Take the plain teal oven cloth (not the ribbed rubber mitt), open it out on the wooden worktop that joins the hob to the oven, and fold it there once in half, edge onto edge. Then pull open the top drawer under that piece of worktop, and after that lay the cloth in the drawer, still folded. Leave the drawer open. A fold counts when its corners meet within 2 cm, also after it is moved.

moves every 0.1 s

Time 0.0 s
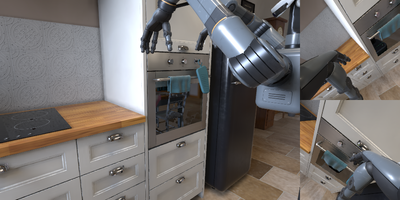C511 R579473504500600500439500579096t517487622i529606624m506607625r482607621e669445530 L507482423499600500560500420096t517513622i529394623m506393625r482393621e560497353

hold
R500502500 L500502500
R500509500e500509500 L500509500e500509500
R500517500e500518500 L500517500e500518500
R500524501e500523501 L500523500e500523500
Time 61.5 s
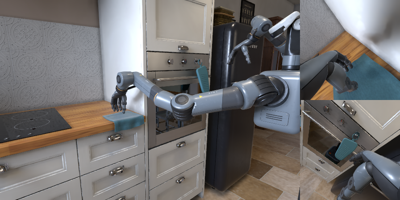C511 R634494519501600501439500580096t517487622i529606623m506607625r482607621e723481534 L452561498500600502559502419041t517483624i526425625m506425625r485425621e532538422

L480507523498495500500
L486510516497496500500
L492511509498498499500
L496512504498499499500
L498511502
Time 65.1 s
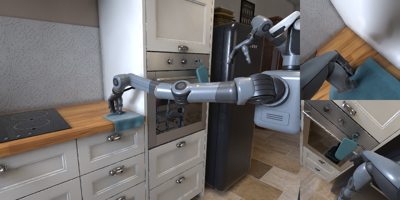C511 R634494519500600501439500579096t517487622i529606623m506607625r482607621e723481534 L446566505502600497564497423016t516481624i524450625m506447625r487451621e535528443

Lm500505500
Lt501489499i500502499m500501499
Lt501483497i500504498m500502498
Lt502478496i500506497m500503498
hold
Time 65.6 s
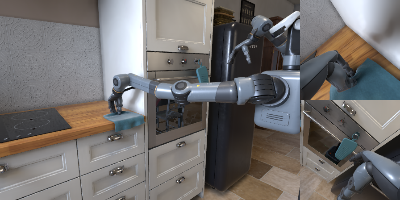C511 R635494518500600501439500579096t517487622i529606623m506607625r482607621e723481534 L446566504502600497564496423004t516474623i523457622m506452623r487453621e535528443

hold
Lm500502500
Lt502484496
Lm500503499
Lt502483496
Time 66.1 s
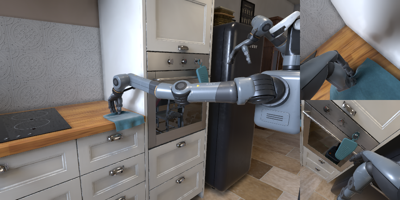C511 R634494518500600501439500579096t517487622i529606623m506607625r482607621e723481534 L446566504502600497564496423002t516473623i523457622m506454624r487453621e535528442

hold
hold
hold
hold
hold
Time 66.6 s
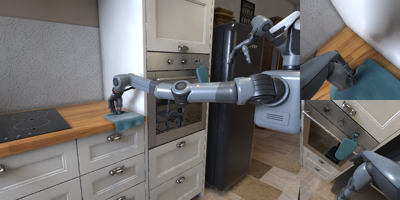C511 R635494518500600501439500579096t517487622i529606623m506607625r482607621e723481534 L446566504502600497564496423002t516473623i523456622m506454624r487453621e535528443

hold
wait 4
L499504501
L498502501501500501500
L497500502503500502500
L495498504506501504500
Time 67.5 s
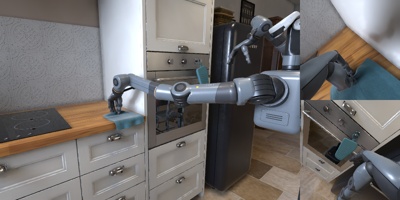C511 R634494519501600501439500579096t517487622i529606623m506607625r482607621e723481534 L445566505500600499563499423002t517473623i523456622m506454624r487453621e534530441

L492496509509501507500
L489497513512501509500
L487497517514501510500
L486498518515500511500
L485498518515499511500
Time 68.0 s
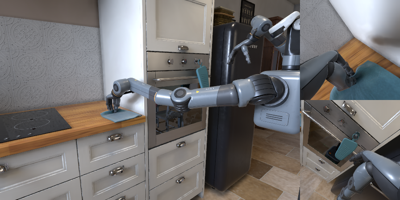C511 R634494519500600501439500579096t517487622i529606623m506607625r482607621e723481534 L438564514482596522559528425002t517472623i523455623m506453624r487453621e534535438

L486498517514499510500
L491499510509500507500
hold
hold
hold
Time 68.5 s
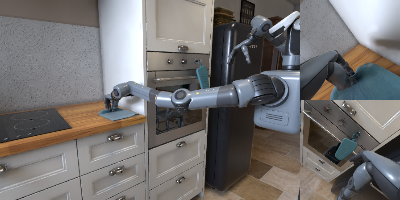C511 R634494519501600501439500579096t517487622i529606623m506607625r482607621e723481534 L434563518475591532557541428002t517472623i523455623m506453624r487453621e535537439

L504495495501499500500
L508490490502499501500
L512489485503499502500
L514491482504499503500e498520459
L516494481504499503500
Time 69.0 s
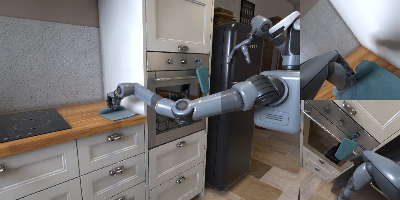C511 R634494519501600501439500579096t517487622i529606623m506607625r482607621e723481534 L440559512471589535556546431002t517472623i523455623m506453624r487453621e534546425

L517496481504499503500
L517497480504498503500
L516499480505498504500
L515501481505498504500
L514502482505497503500
